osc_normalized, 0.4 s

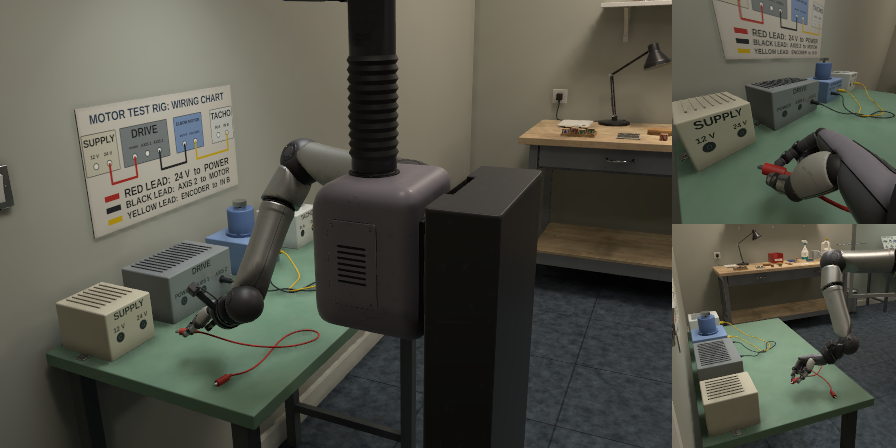R 534 -132 71, 70 32 -64, 42 -91 0, 1, tips 13 31 104, 14 52 105, 6 37 54, -9 36 47. Base. Camera -299 756 660, 45 -84 -30, -88 -47 -3

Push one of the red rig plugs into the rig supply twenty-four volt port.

[0.351, -0.089, -0.032, 0.000, -0.001, -0.567, 1.00, 0.000, 0.000, 0.000, -0.002, -0.006, -0.004, 0.000, 0.000, 0.000, 0.000, 0.000, 0.000, 0.000, 0.000, 0.000]
